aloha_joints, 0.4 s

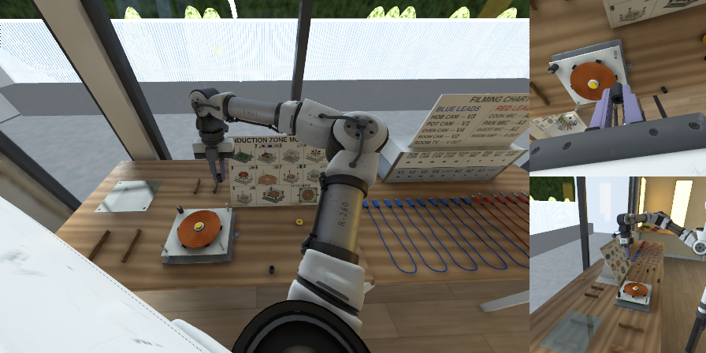R joints 4 112 -88 96 -58 94 64, 560 352 240, -16 -9 -98, 47 -88 0, 16. Torso joints 671. Base. Camera 245 36 628, 66 32 -68, 44 -90 0
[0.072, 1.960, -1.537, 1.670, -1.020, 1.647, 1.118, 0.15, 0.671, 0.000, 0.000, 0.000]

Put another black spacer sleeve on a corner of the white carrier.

[0.067, 1.854, -1.661, 1.743, -1.142, 1.513, 1.140, 0.00, 0.671, 0.000, 0.000, 0.000]
